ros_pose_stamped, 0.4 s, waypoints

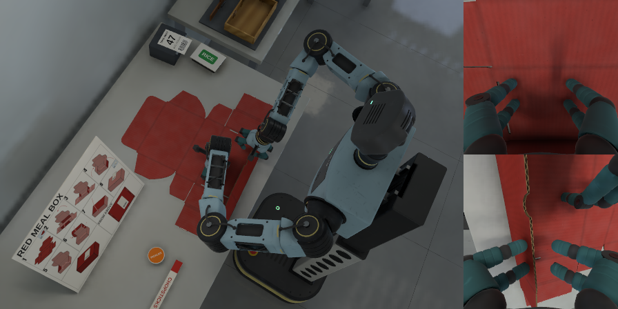R 362 -59 56, 24 2 -97, 97 7 24, 29, tips 19 -24 109, 19 21 108, -19 21 108, -19 -24 109. L 430 70 16, 1 0 -100, 8 -100 0, 73, tips 19 45 131, 19 -44 131, -19 -43 131, -19 46 130. Base. Camera 229 621 1594, 10 -37 -92, -85 -51 11
right_pose: {position: {x: 0.3625, y: -0.0589, z: 0.0555}, orientation: {x: 0.675, y: 0.727, z: 0.089, w: 0.083}}
right_gripper: {position: 0.0290}
right_thumb: {thumb_x: 0.0186, thumb_y: -0.0241, thumb_z: 0.1092}
right_index: {index_x: 0.0186, index_y: 0.0210, index_z: 0.1080}
right_middle: {middle_x: -0.0186, middle_y: 0.0211, middle_z: 0.1080}
right_ring: {ring_x: -0.0186, ring_y: -0.0236, ring_z: 0.1090}
left_pose: {position: {x: 0.4299, y: 0.0704, z: 0.0164}, orientation: {x: -0.999, y: -0.039, z: -0.003, w: 0.001}}
left_gripper: {position: 0.0729}
left_thumb: {thumb_x: 0.0191, thumb_y: 0.0454, thumb_z: 0.1307}
left_index: {index_x: 0.0186, index_y: -0.0437, index_z: 0.1308}
left_middle: {middle_x: -0.0186, middle_y: -0.0426, middle_z: 0.1306}
left_ring: {ring_x: -0.0186, ring_y: 0.0461, ring_z: 0.1305}
base: {forward: 0.0000, left: 0.0000, turn_left: 0.000}

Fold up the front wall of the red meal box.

right_pose: {position: {x: 0.3823, y: -0.0570, z: 0.0438}, orientation: {x: 0.677, y: 0.730, z: 0.069, w: 0.061}}
right_gripper: {position: 0.0302}
right_thumb: {thumb_x: 0.0186, thumb_y: -0.0238, thumb_z: 0.1088}
right_index: {index_x: 0.0186, index_y: 0.0226, index_z: 0.1091}
right_middle: {middle_x: -0.0186, middle_y: 0.0221, middle_z: 0.1082}
right_ring: {ring_x: -0.0186, ring_y: -0.0242, ring_z: 0.1097}
left_pose: {position: {x: 0.4275, y: 0.0726, z: 0.0045}, orientation: {x: -0.999, y: -0.034, z: 0.001, w: 0.002}}
left_gripper: {position: 0.0756}
left_thumb: {thumb_x: 0.0186, thumb_y: 0.0455, thumb_z: 0.1312}
left_index: {index_x: 0.0186, index_y: -0.0450, index_z: 0.1312}
left_middle: {middle_x: -0.0186, middle_y: -0.0451, middle_z: 0.1311}
left_ring: {ring_x: -0.0186, ring_y: 0.0455, ring_z: 0.1312}
base: {forward: -0.0001, left: 0.0000, turn_left: 0.000}
